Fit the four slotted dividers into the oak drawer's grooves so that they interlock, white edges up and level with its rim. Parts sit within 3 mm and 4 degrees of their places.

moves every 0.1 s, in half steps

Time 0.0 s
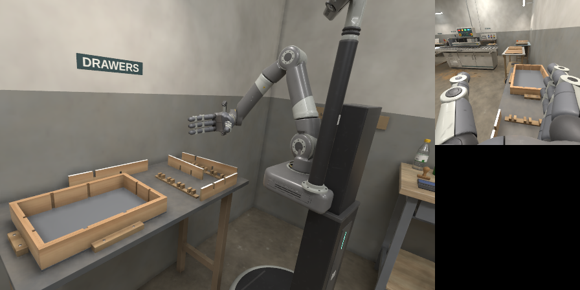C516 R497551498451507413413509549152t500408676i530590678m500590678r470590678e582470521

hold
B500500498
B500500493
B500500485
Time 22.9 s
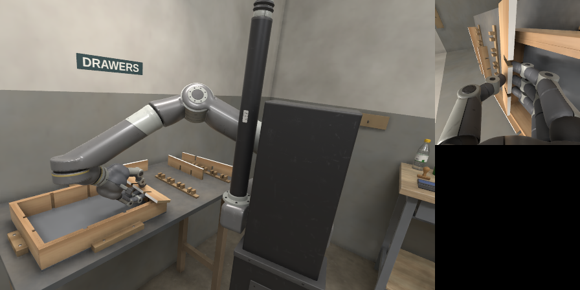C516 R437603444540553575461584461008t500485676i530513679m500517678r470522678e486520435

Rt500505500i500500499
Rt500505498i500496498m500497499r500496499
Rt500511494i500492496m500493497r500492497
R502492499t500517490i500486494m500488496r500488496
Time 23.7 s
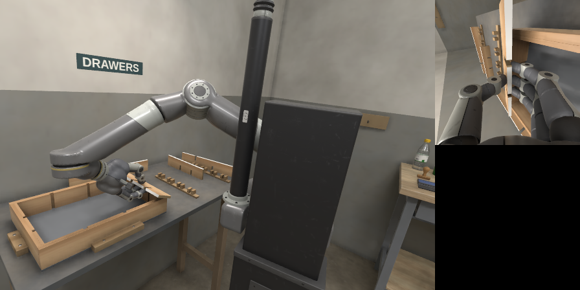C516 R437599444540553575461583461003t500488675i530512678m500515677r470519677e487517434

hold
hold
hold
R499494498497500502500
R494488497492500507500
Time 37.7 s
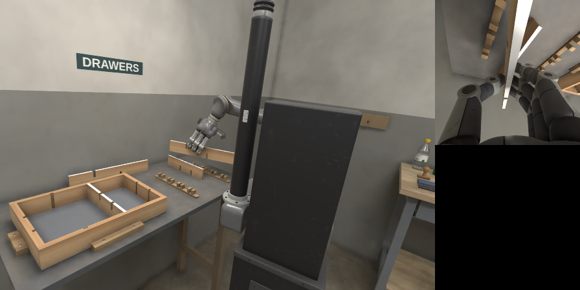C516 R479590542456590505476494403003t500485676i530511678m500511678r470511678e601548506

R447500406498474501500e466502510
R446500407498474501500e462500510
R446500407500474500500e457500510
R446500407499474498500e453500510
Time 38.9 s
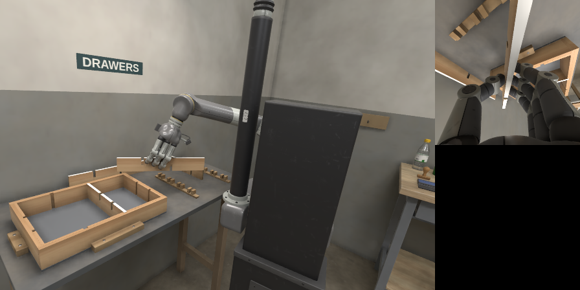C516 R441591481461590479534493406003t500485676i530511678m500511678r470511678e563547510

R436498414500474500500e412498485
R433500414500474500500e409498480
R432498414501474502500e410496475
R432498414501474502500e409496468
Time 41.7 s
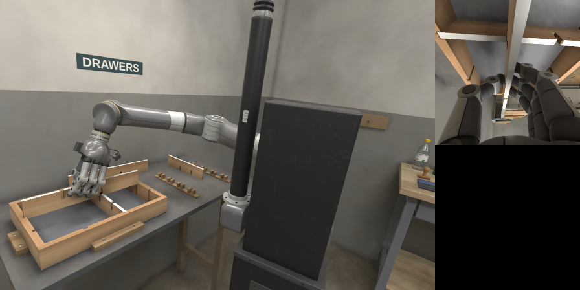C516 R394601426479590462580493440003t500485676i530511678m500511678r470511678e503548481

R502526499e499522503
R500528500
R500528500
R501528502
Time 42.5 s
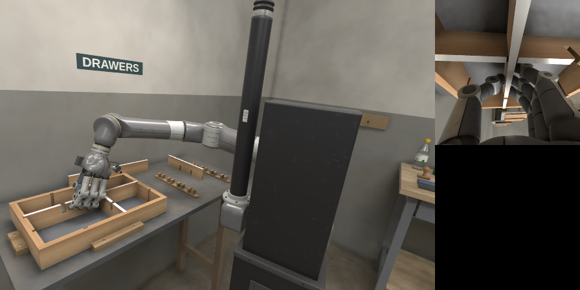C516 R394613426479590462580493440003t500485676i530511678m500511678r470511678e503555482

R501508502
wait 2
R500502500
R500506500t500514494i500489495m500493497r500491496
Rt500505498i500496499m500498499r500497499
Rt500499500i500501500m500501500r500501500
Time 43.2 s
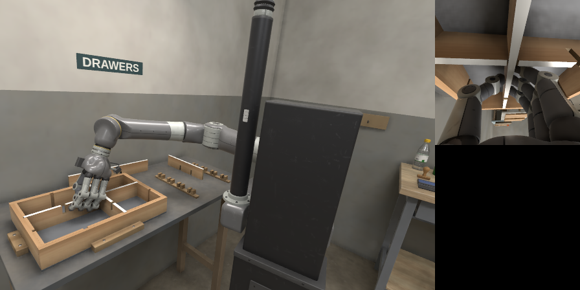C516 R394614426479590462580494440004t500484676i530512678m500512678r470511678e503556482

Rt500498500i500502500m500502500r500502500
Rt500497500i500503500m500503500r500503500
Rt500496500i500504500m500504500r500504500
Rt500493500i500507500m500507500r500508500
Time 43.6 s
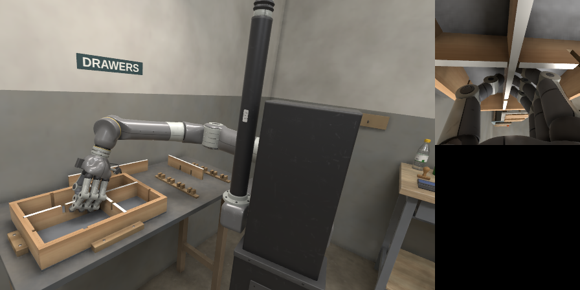C516 R394614426479590462580493440011t500481676i530515678m500515678r470515678e503556482

Rt500496500
Rr500504500
hold
hold
hold
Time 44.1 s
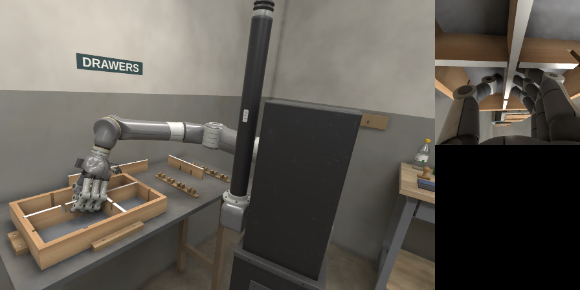C516 R394614426479590462580493440020t500477676i530520678m500521678r470520678e503556482

R502482499e500496500
R502462499e496486497
R500434500e497466495
R500416500502502499500e498450492
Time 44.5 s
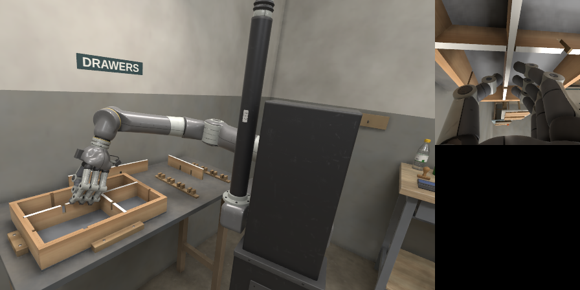C516 R394604426479590462580494440020t500477676i530521678m500521678r470520678e503553482

R499418510503514496500e501448493
R499436519502526495500e506456499
R499466526501532493500e509476504
R496488530502536492500e506486503
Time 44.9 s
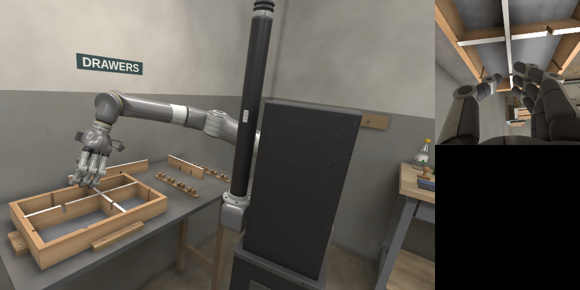C516 R394593431476592468566491425020t500477676i530521678m500521678r470520678e504544481

R496500530503538494500
R496500530502538495500
R497498531500538496500
R496498530500538496500
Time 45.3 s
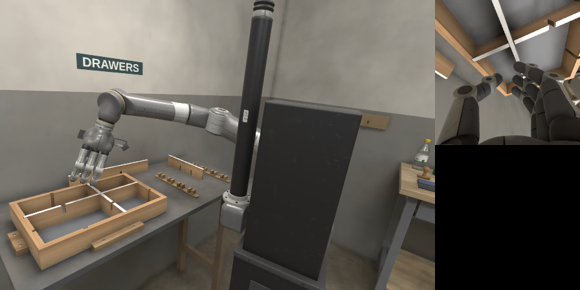C516 R393592438472593476541489409020t500477676i530521678m500521678r470520678e506541483

R498500529501536497500e509500509
R498500529499536498500
R496500530497538499500
R496498530497538499500
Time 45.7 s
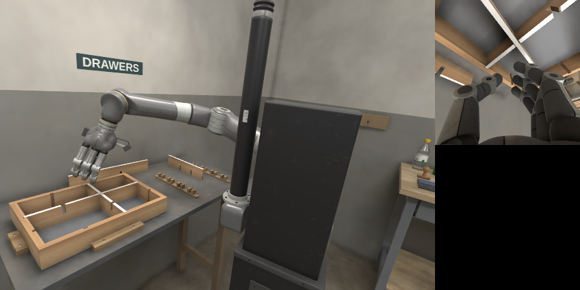C516 R392593444467593484513488402020t500477676i530521678m500521678r470520678e508541484

R498498529497538499500
R496500530497538499500e506504506
R497500531496538500500
R496500530496538500500
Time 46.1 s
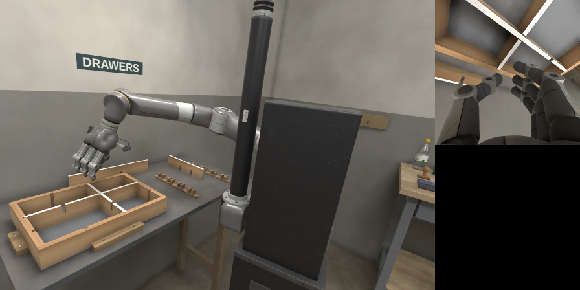C516 R391593451464593491484484403020t500477676i530521678m500521678r470520678e510541486

R496500530494536501500
R496500530495536503500
R497500531495538503500e507508508
R499498531493538504500
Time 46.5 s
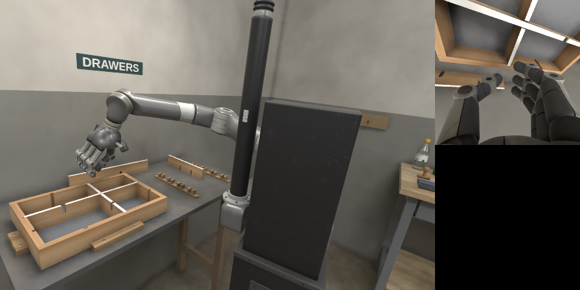C516 R390592458461592498457479412020t500477676i530521678m500521678r470520678e511541487

R498500529491536505500
R496500530493536504500
R496500530492536502500
R496498530490536503500e506512506
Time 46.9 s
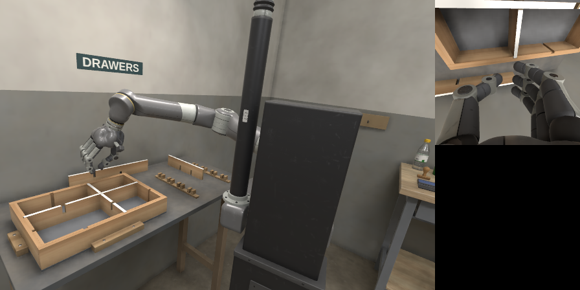C516 R389592465458591503435473429020t500477676i530521678m500521678r470520678e513542489

R497500531490536506500
R497500531490536506500
R496500530490536506500
R496500530490536508500
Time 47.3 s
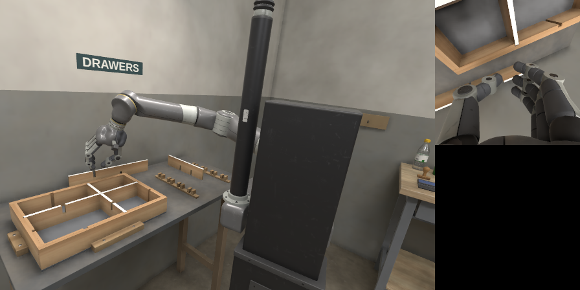C516 R388593472456589508420464452020t500477676i530521678m500521678r470520678e514544490

R497500531488534507500
R497498531488534507500e506516506
R496498530488536507500e502516503
R496500530488536507500e502512503
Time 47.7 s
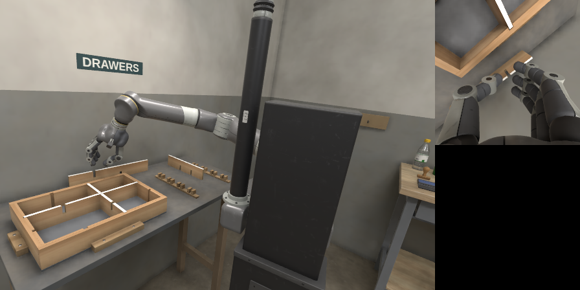C516 R387592479454588511412456479020t500477676i530521678m500521678r470520678e515547491

R496500530486534508500e506514506
R497500531487534510500e507514508
R497500531487534510500e506512506
R496500530486534508500e501512502
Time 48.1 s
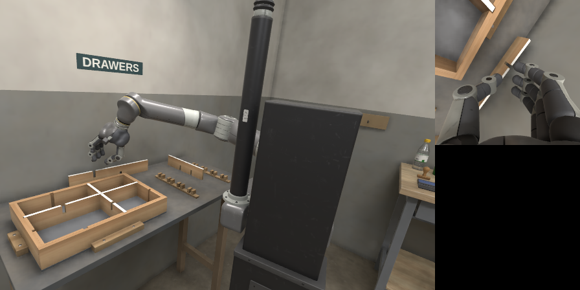C516 R386593486451586515414450507020t500477676i530521678m500521678r470520678e516549493

R496500530486534508500e501516502
R496498530484532509500
R497500531484532509500
R497500531484532509500
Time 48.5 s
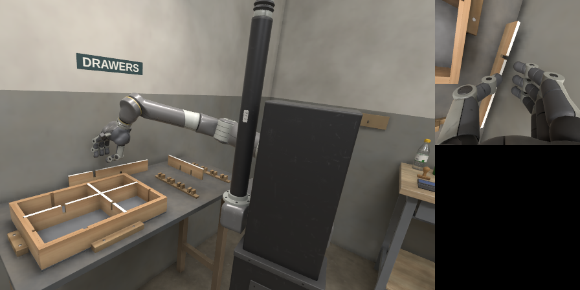C516 R385593493450585517422447535020t500477676i530521678m500521678r470520678e516552493

R495500528484532509500
R497502527484530509500
R498512522488524507500e498524501
R499522519491520505500
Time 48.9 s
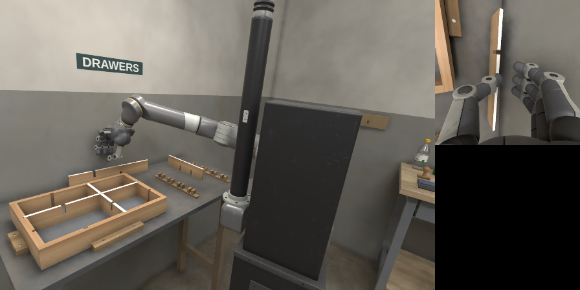C516 R385594499449584518435448556020t500477676i530521678m500521678r470520678e516556493

R499526510495512503500
R499522503
R502514499
R500506500
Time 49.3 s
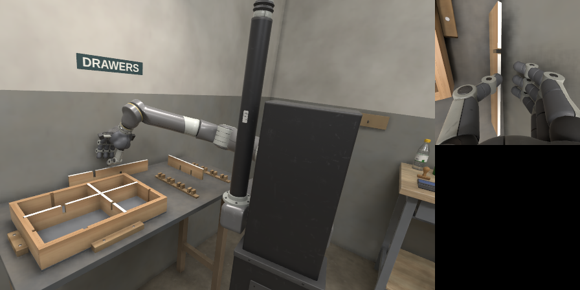C516 R385599500449584519437449559020t500477676i530521678m500521678r470520678e517559494

hold
hold
hold
R500508500498500501500
R501520502
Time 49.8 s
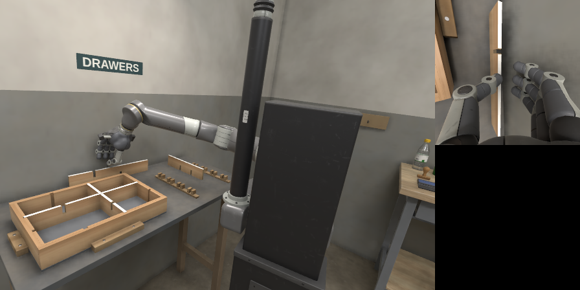C516 R384600500449584518437449559020t500477676i530521678m500521678r470520678e517560494

R501536502
R502544499501500502500e506530503
R502546499e505536502
R503538501
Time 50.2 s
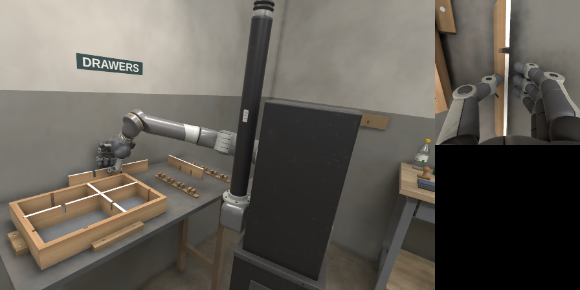C516 R385609500448583518438448559020t500477676i530521678m500521678r470520678e518566494

R500528500
R500518500
R500508500
hold
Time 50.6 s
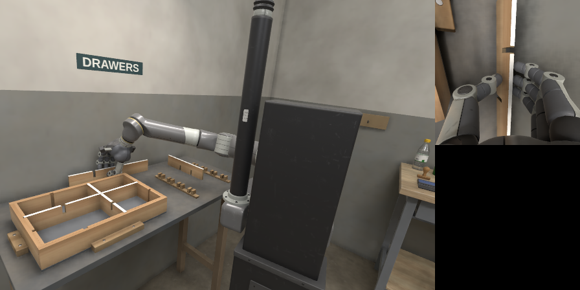C516 R385613500448583518438448559020t500477676i530521678m500521678r470520678e518568494

hold
Rt500505500i500495500m500495500r500494500
hold
Rt500505500i500495500m500495500r500494500
Rt500501500i500498500m500495500r500494500
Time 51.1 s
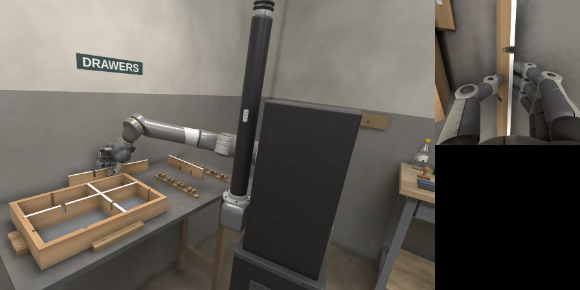C516 R385613500448583518438448559011t500481676i530517679m500516678r470515679e518568494

Ri500499500m500495500r500494500
Ri500500499m500495500r500494499
Rt500502499i500498499m500499499r500498499
Rt500509496i500495498m500497498r500497498
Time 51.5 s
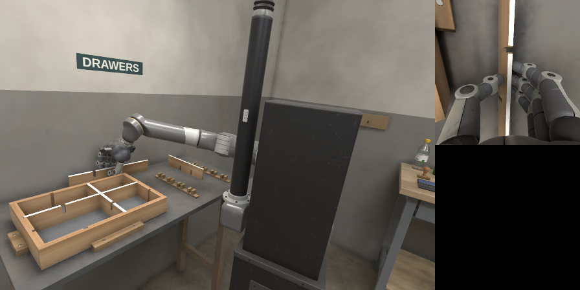C516 R385613500448583518438448559008t500481676i530516678m500513678r470510678e518568494

Rt500517493i500491497m500494497r500493497
Rt500522490i500489496m500490496r500490495
Rt500519492r500490496
hold
Rt500517492i500490496
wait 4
R502498499
hold
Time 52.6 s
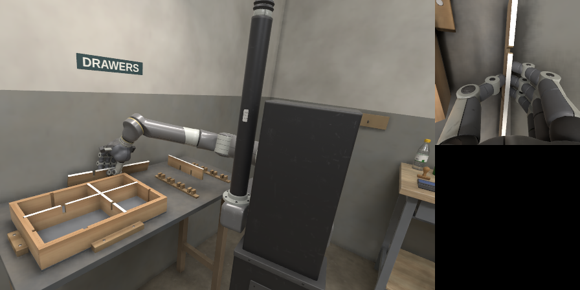C516 R385613500448583518438448559003t500485675i530514677m500512677r470510678e518568494

hold
hold
R502482499
R502462499
R502434499499500498500e492464498
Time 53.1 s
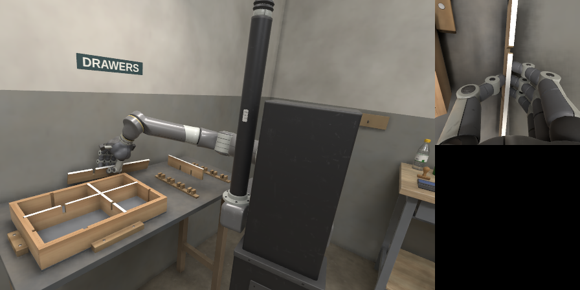C516 R385609500448583518438448559003t500485675i530514677m500512677r470510678e518566494

R503418496498500497500e488450495
R509420488489500488500
R516432480480500477500
R518450467475500472500
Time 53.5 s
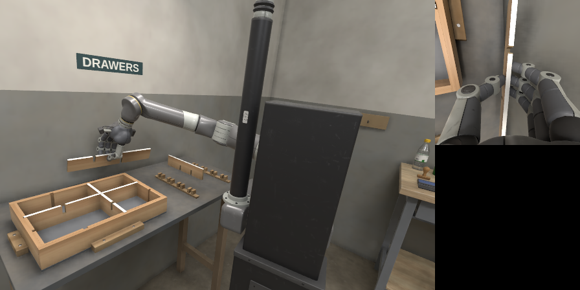C516 R387593497456589511434459563003t500485675i530514677m500512677r470510678e514553491

R523466455475498472500e458458462
R529480440477498476500
R531488423481498478500
R532496409490498487500
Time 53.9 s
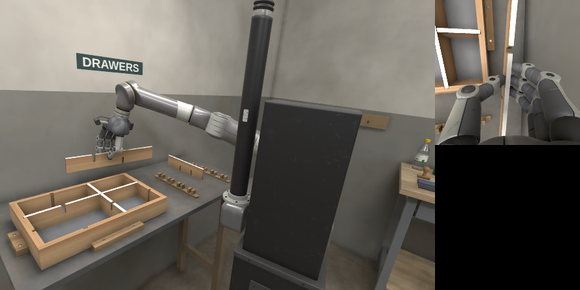C516 R393588484473596495427483567003t500485675i530514677m500512677r470510678e508545485

R532498397497496495500
R534500396499496498500e511514512
R530500398500496500500
R528502395499496498500
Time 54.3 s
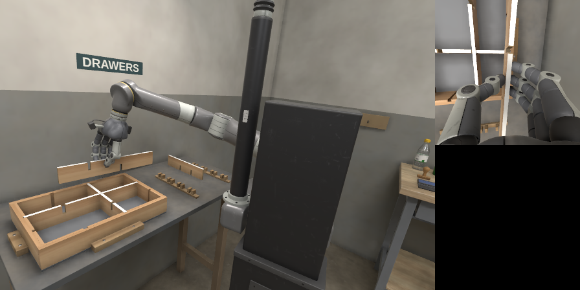C516 R399588461474596493425485565003t500485675i530513677m500512677r470510678e510547488

R531500396499496498500e493504495
R531500396499496498500e492510493
R529500397500496500500e487506489
R529498397500496500500e482504485
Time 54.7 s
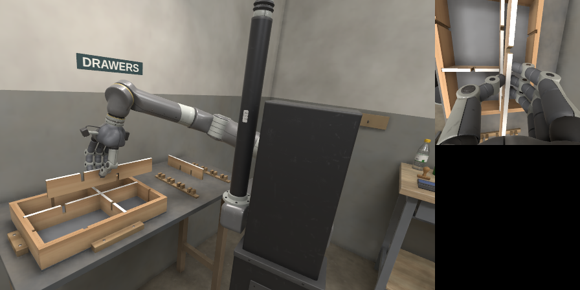C516 R406588438475596492424485563003t500485675i530513677m500512677r470510678e508548486

R529498401499496498500e481506483
R526500415499496498500t500516493i500489496m500490496r500489495
R519502432499496498500
R514506451
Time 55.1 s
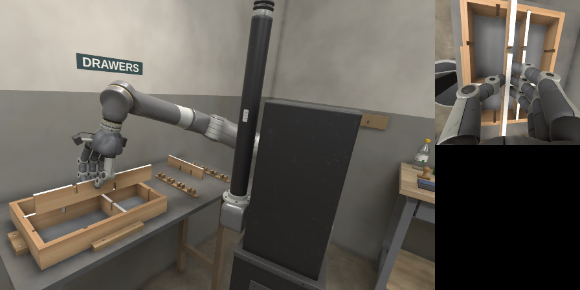C516 R411588419475597492422485561003t500485675i530513677m500512677r470510678e504548482

R509512467
R506516483
R502516492498498501500
R501510497
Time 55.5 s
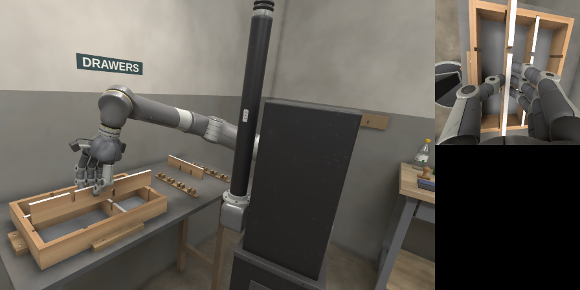C516 R412591415475597491421486560003t500485675i530513677m500511677r470510678e503550481

R502504499
hold
hold
hold
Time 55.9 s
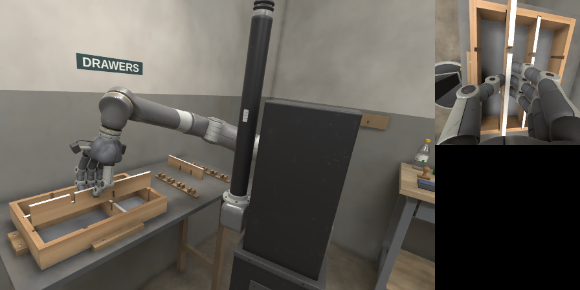C516 R412592414475596491421486560003t500485675i530513677m500511677r470510678e503551482

R501510502499502498500
R501518502e497520499
R499516503e496514497
R500510500e500504500
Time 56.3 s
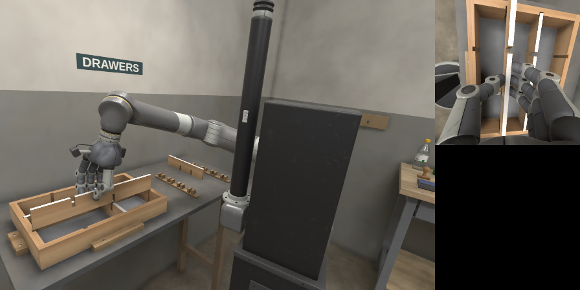C516 R412595415476597490422487561003t500485675i530513677m500511677r470510678e503554482

R502506499e500502500
R500508500e501508502
R500518500
R500524500
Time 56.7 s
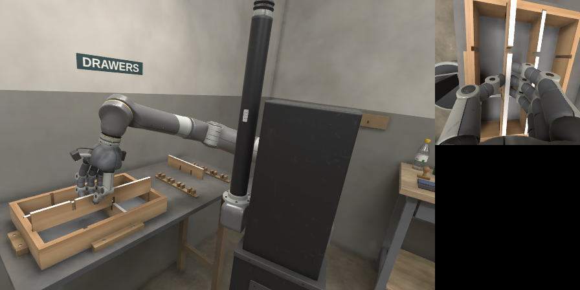C516 R412599415476597490422487561003t500485675i530513677m500511677r470510678e503555482

R501528502
R501526502
R500528500
R500528500
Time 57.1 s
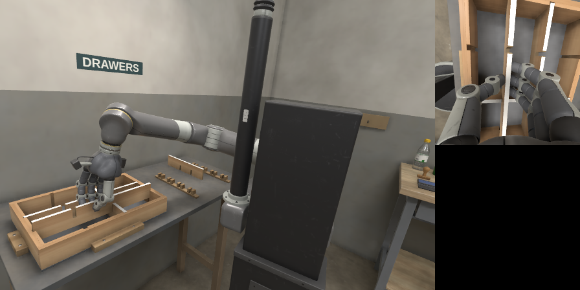C516 R412605415476597490422487561003t500485675i530513677m500511677r470510678e503559482

R500528500e500520500
R501524502e499524498
R501520502e499518498
R500514500e500504500
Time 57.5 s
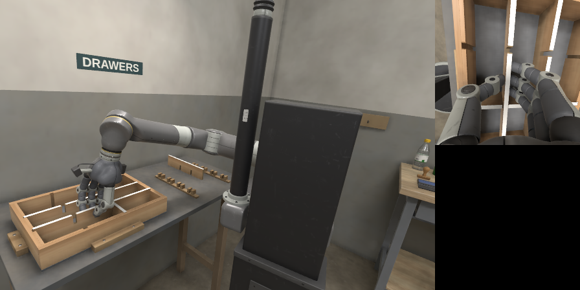C516 R412610415476597490422487561003t500485675i530513677m500511677r470510678e504563483

R500512500e500504500
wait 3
R500502500t500512495i500492496m500493497r500492496
Rt500504499i500497499m500498499r500497499
Rt500499500i500501500m500501500r500501500
Rt500498500i500502500m500502500r500502500
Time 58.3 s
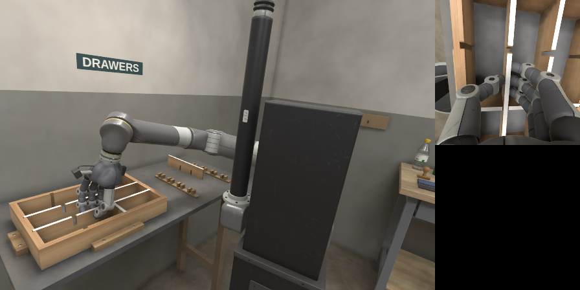C516 R412611415476597490422487561006t500483675i530514677m500513677r470511678e504564483

Rt500497500i500503500m500503500r500503500
Rt500496500i500504500m500504500r500504500
Rt500494500i500505500m500506500r500508500
Rt500496500
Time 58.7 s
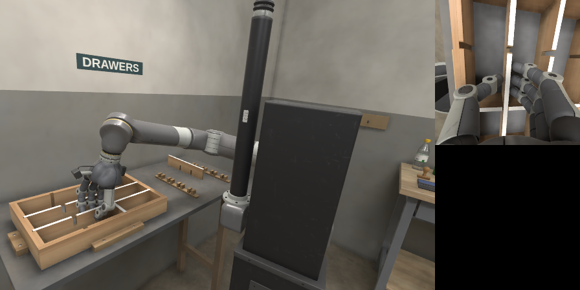C516 R412611415476597490422487561015t500478675i530518677m500517677r470516678e504564483

Rt500498500i500503500m500504500r500506500
Ri500502501m500502501
Ri500501501
hold
hold
